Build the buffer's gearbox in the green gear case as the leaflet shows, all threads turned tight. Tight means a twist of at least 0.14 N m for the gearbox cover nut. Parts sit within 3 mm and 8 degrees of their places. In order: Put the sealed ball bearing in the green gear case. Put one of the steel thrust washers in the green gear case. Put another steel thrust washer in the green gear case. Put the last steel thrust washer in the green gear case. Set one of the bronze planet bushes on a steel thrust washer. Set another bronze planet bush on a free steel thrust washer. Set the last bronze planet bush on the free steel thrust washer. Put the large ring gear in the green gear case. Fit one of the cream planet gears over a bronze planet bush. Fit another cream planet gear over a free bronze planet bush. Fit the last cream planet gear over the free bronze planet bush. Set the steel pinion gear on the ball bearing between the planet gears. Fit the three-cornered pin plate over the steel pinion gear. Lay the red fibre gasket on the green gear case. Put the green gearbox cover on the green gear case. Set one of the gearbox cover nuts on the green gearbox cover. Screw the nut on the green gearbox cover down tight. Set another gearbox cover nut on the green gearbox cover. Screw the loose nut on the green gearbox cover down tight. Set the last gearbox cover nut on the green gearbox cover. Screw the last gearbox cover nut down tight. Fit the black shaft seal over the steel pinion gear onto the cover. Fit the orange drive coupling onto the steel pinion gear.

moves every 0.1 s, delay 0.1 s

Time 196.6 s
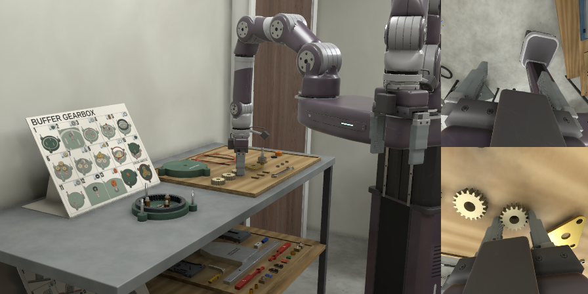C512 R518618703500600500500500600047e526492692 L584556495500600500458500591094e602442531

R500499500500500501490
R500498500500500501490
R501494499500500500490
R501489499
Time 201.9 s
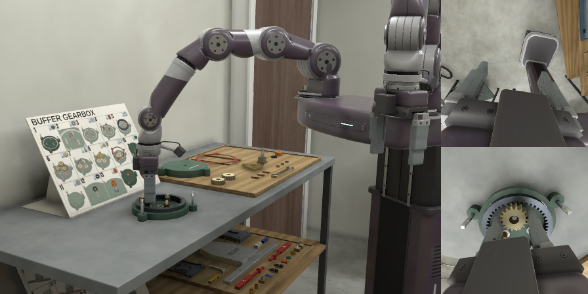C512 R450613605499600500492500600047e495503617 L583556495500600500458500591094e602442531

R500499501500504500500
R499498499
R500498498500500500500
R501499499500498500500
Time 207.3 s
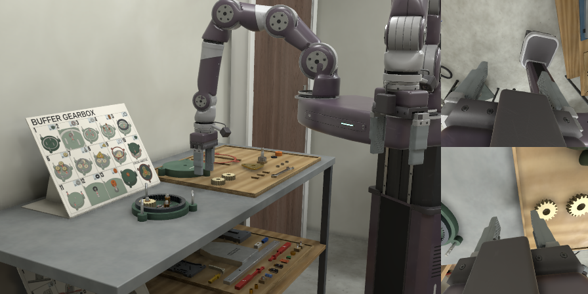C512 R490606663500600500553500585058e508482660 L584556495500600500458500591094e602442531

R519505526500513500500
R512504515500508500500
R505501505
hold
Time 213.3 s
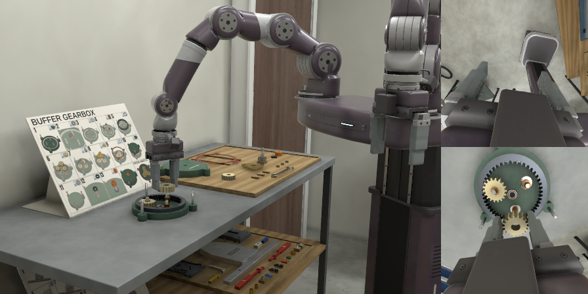C512 R461603600499600500583501556047e500491613 L584556495500600500458500591094e602442531

R501519501
R501512501
R501507500
R501505500
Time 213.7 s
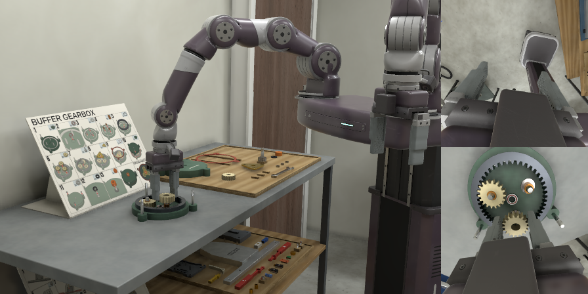C512 R461610600500600500583500556047e499496613 L583556495500600500458500591094e602442531

R501504499
R501502498
R502502500500498500500
R502501502500497500500
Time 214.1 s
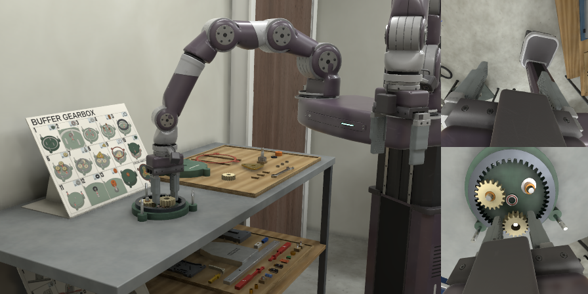C512 R461612600500600500583500556047e499498612 L584556495500600500458500591094e602442531

R501499503
R499498503500500500500
R499499501500503500500
R499499500500504500500
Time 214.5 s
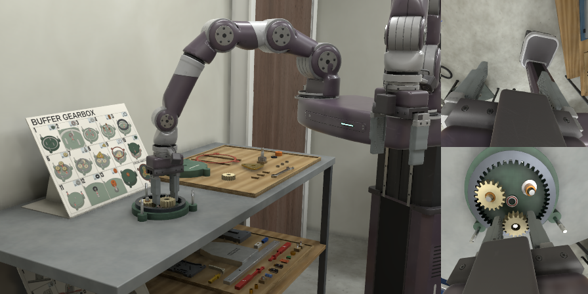C512 R461613600500600500581500558047e498498613 L584556495500600500458500591094e602442531

R500499499500503500500
R502499499500503500500
R502499501500500501500
R502499502500498500500
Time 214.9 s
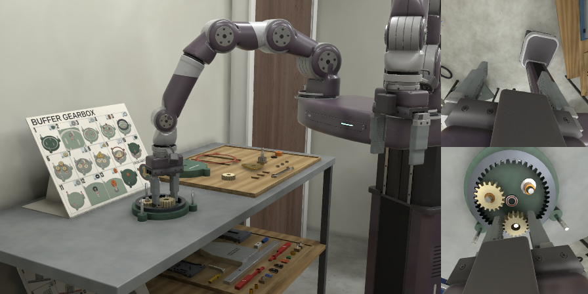C512 R461613600500600500584500554047e499498612 L584556495500600500458500591094e602442531

R500499502500496500500
R499499501500496500500
R500500501500499500500
R500500501500502500500
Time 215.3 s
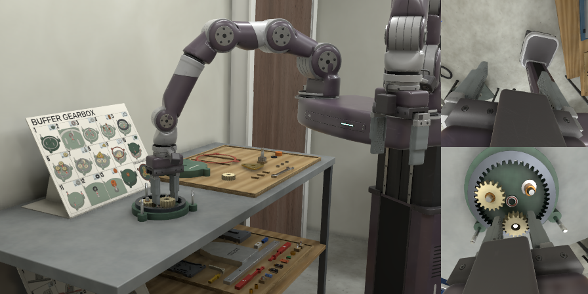C512 R461613600500600500582500557047e498498612 L584556495500600500458500591094e602442531

R500501501
R500503501
hold
hold
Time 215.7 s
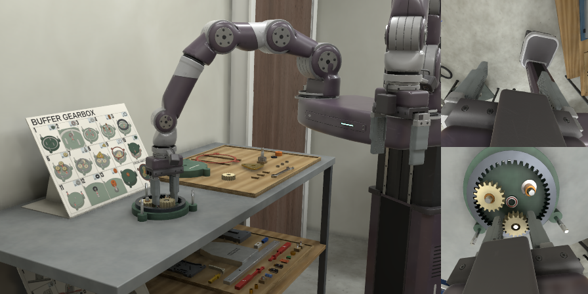C512 R461614600500600500583500556047e498499612 L584556495500600500458500591094e602442531

hold
R501502500
R501505500
R501507500
R501506501500500501500
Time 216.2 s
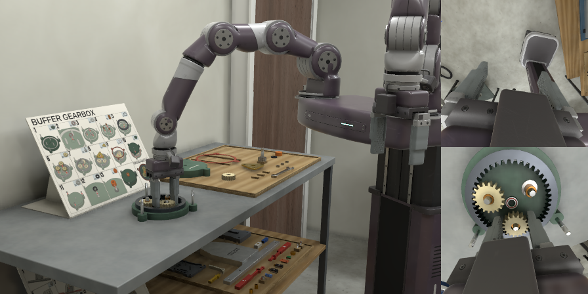C512 R461615600500600500583500556047e498500612 L584556495500600500458500591094e602442531

R501503501
hold
hold
hold
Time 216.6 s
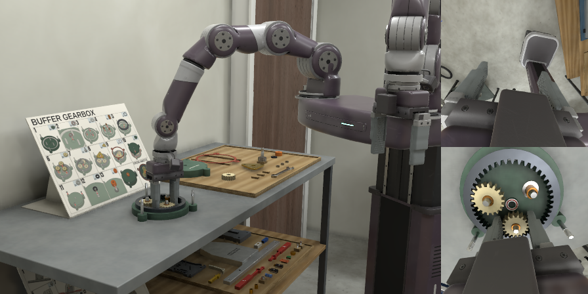C512 R461616600499600500583501556047e498501612 L584556495500600500458500591094e602442531

R500500501
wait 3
R501499501
hold
hold
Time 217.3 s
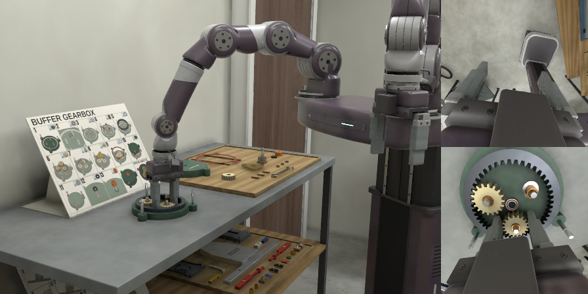C512 R461616600499600500583501556047e498501612 L584556495500600500458500591094e602442531

hold
R501499501500500500510
R500499501500500500505
R500499500
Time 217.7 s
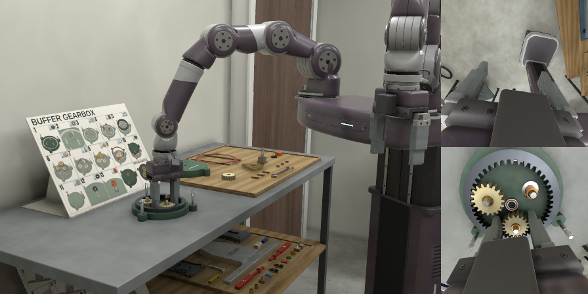C512 R461616600500600500583501556052e498501612 L584556495500600500458500591094e602442531

hold
R501497500
R502487501
R504477504
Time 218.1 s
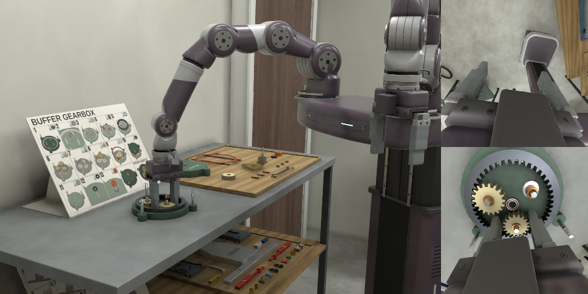C512 R461614600499600500583501556052e498499612 L584556495500600500458500591094e602442531

R509475515
R516478527500501500500
R522486539
R525494545500501499506
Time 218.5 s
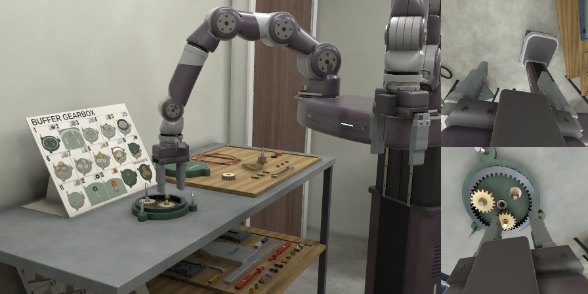C512 R465606608499600500583501555052e500490616 L584556495500600501458500591094e602442531

R527498548
R527500548501501499500
R527501547
R527501548500501500500
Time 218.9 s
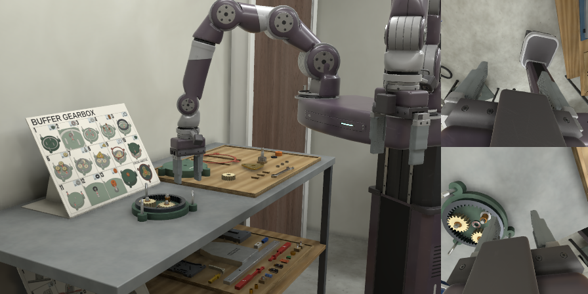C512 R478605632500600500584500554058e502482633 L584556495500600500458500591094e602442531

R528501548500501500500
R528500547501501500500
R527500548501501499500
R527501548
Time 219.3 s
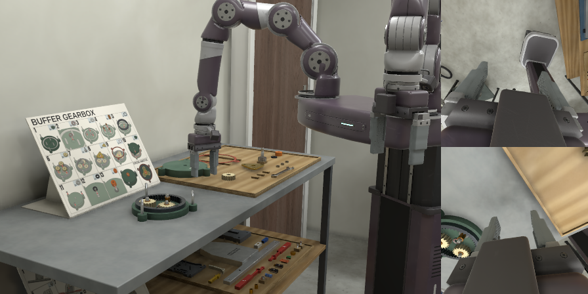C512 R490605653500600499585501553058e506480650 L584556495500600500458500591094e602442531

R527501547501501500500
R527501547
R527502547500501500500
R525503546
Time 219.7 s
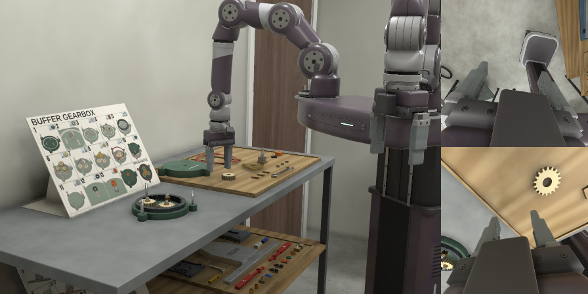C512 R500606671500600500585500552058e511480663 L584556495500600500458500591094e602442531

R521504538500501500500
R515505526
R508504513501501499500
hold
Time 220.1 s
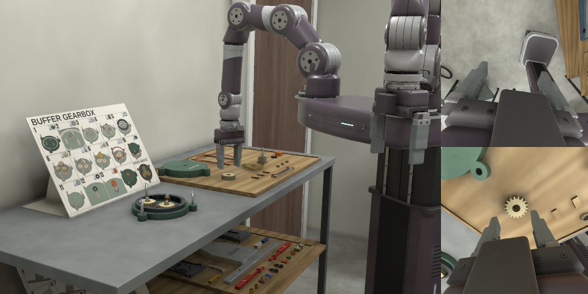C512 R508608686500600500586500551058e519483677 L584556495500600500458500591094e602442531

hold
hold
R501509500
R502519500
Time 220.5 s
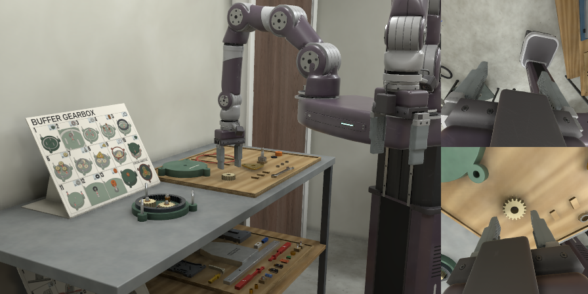C512 R508610686500600500586500551058e518484678 L584556495500600500458500591094e602442531

R501518500
R500512500
R500507500
R501505499
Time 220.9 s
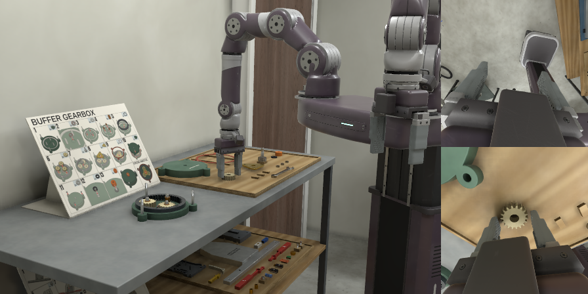C512 R508617686501600500586499550058e517490679 L584556495500600500458500591094e602442531

hold
R501500500
hold
hold
R501499499500500501460
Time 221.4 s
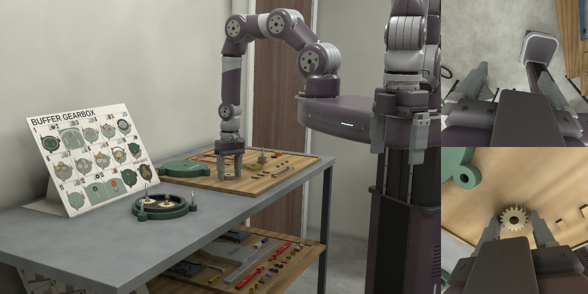C512 R508618686501600500586499551058e517491679 L584556495500600500458500591094e602442531

R501499499500500501460
R501500499500500500460
R500500500500500500490
R500499500500500500490
R501495500500500500490
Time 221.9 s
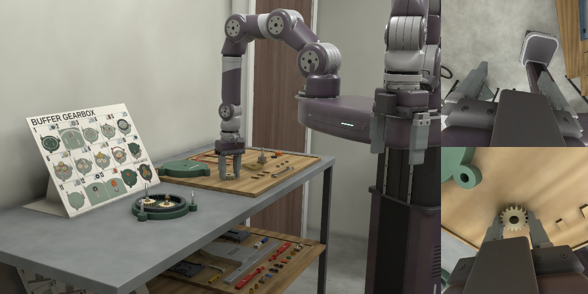C512 R508617686500600500586500550047e516491679 L584556495500600500458500591094e602442531

R501489499
R501483499
R500480500
R501487499
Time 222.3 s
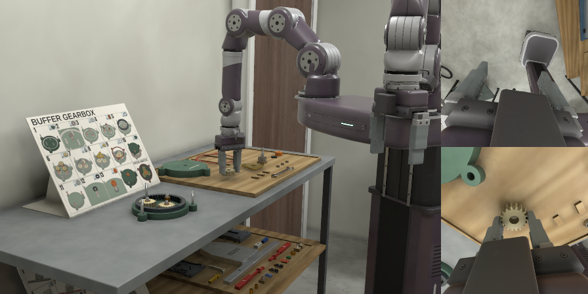C512 R508612686500600501586500550047e517487679 L584556495500600500458500591094e602442531

R501496499
hold
hold
R493497488500507500500
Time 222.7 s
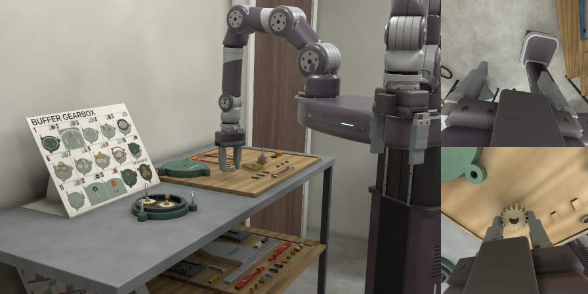C512 R508610686500600500586500550047e518484678 L584556495500600500458500591094e602442531

R484495474500514500500
R477494464500516500500
R472494457500516500500
R470493454500516500500
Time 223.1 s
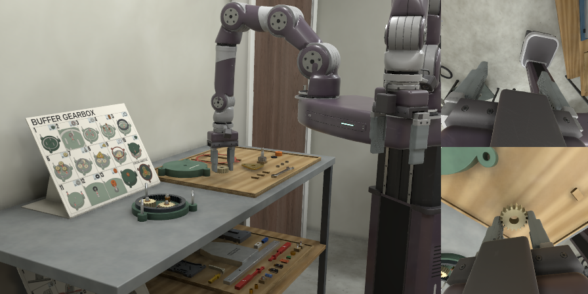C512 R500608674500600500595500532047e513483670 L584556495500600500458500591094e602442531

R471493454500516500500
R471493454499516501500
R470493454499516501500
R470493454499516500500
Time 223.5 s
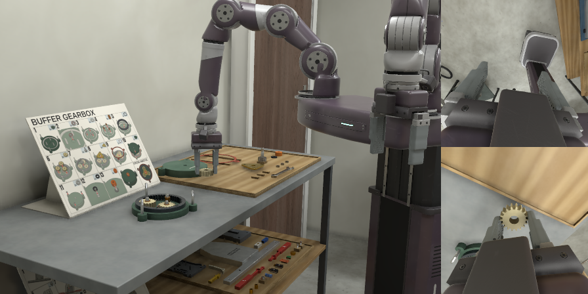C512 R485605651500600500600500505047e504481647 L584556495500600500458500591094e602442531

R471493453499516500500
R470493453500516501500
R469493454500516501500
R471494454499516501500
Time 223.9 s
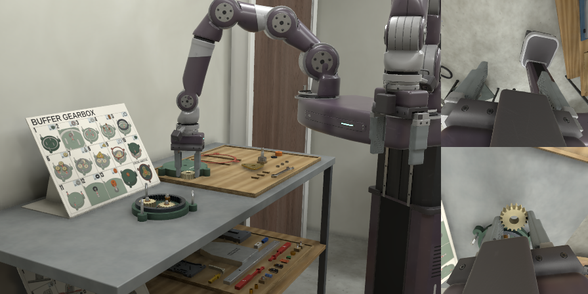C512 R471603630500600501598500481047e501482632 L584556495500600500458500591094e602442531

R472495456499516501500
R476498464499516501500
R483501473499515500500
R491501486499509500500
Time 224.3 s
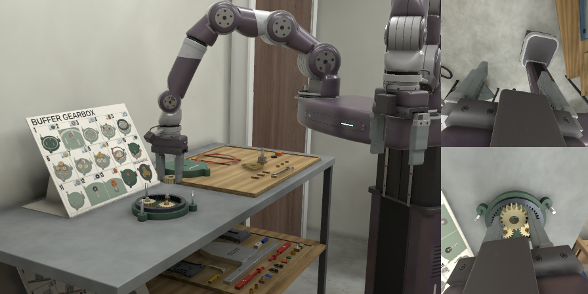C512 R461602614500600500591500458047e499487622 L584556495500600500458500591094e602442531

hold
R500499501500501501500
R501499501
hold
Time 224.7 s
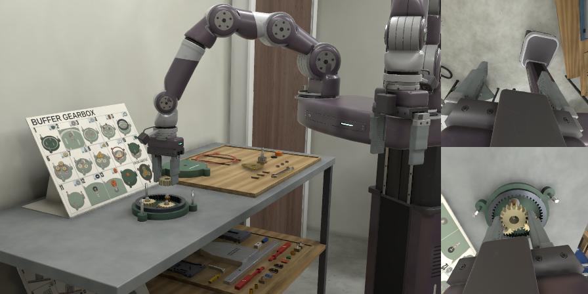C512 R460602613500600500589500455047e499488621 L584556495500600500458500591094e602442531

R500501500
R500511500
R501520501
R501518501
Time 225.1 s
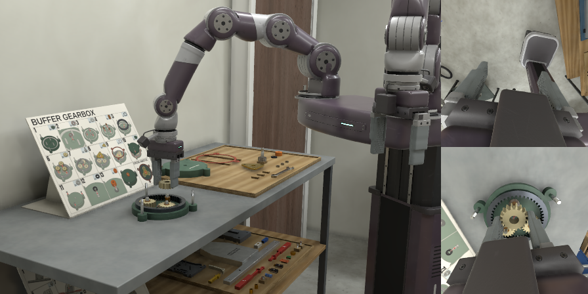C512 R460606613500600500589500455047e499490621 L584556495500600500458500591094e602442531

R501512501
R502508500
R501505500
R502504501
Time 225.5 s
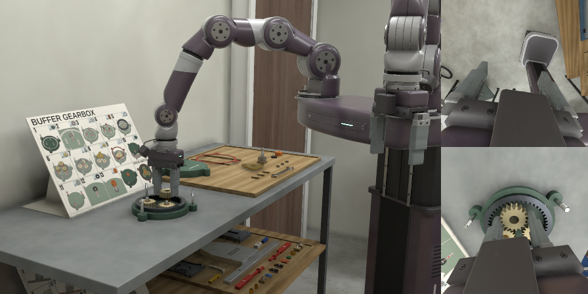C512 R460611613500600500589500455047e497495621 L584556495500600500458500591094e602442531

R503503502
R501502502500499500500
R500502502500497499500
R499502500
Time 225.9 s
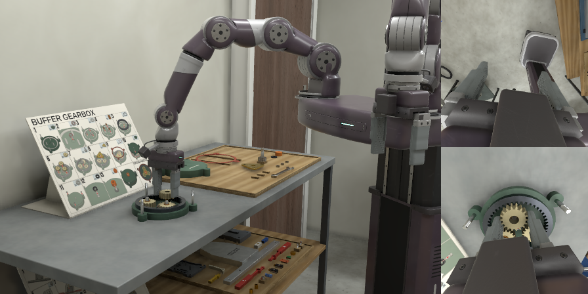C512 R460612613500600500590500457047e497496621 L584556495500600500458500591094e602442531

R500502499500500500500
R501502499500503501500
R502502500500504501500
R502502501500504500500
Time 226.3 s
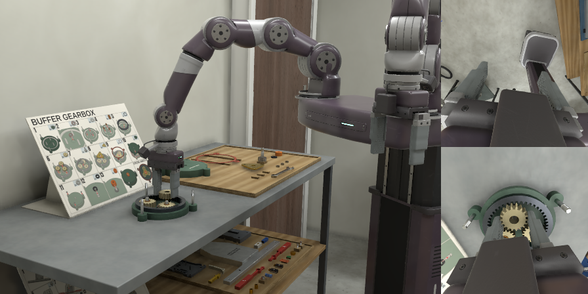C512 R460612613500600500589500455047e497496620 L584556495500600500458500591094e601442531

R501500502500503500500
R500498502500500500500
R500498501500498500500
R500499500500497500500
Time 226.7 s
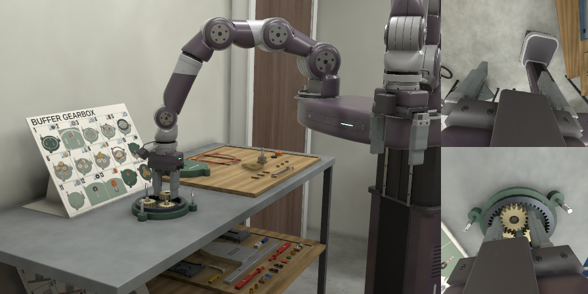C512 R460613613500600500589500454047e497496621 L584556495500600500458500591094e602442531

R501499499500496501500
R501499499500498501500
R501500500500501500500
R501502500500502500500
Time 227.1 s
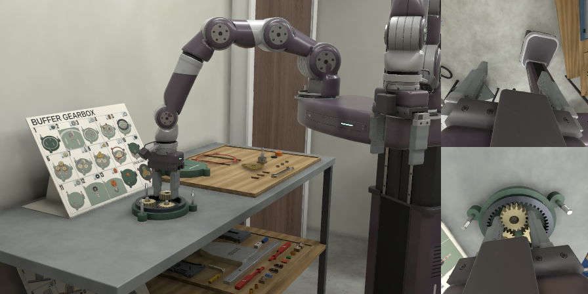C512 R460613613499600500590501456047e497497620 L584556495500600500458500591094e602442531

R501502501
R501501501
hold
hold
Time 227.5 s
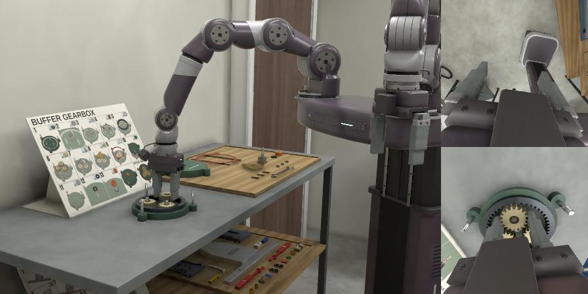C512 R460614613499600500589501455047e497497620 L584556495500600500458500591094e602442531

hold
R501502500
R501505501
R501507501
R501506501
R501503500
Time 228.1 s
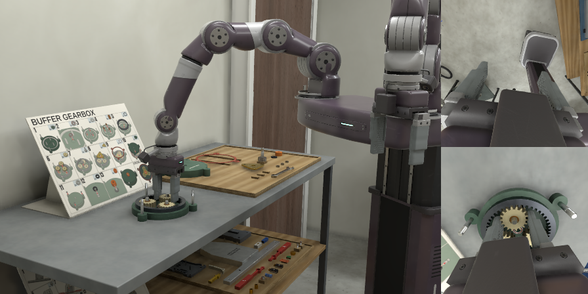C512 R460616613499600500589501455047e496499620 L584556495500600500458500591094e602442531

hold
hold
hold
R500499500
hold
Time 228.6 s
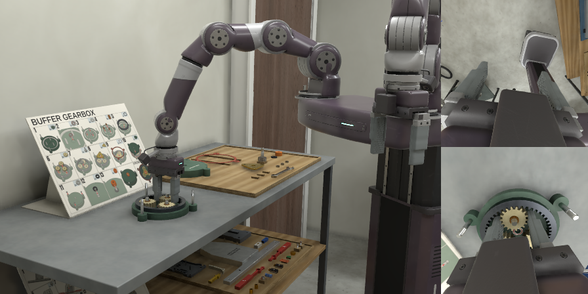C512 R460616613499600500589501455047e496500620 L584556495500600500458500591094e601442531

hold
hold
R501499501500500500510
R501500501500500500505
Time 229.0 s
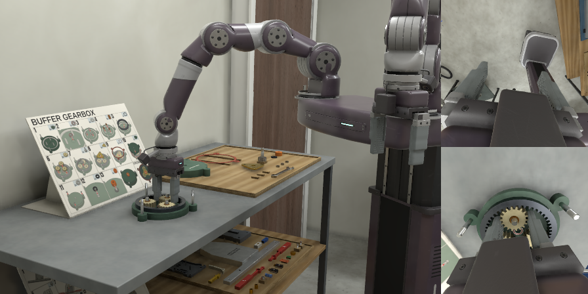C512 R460616613499600500589501455047e496500620 L584556495500600500458500591094e602442531

hold
hold
R501495500
R501484500
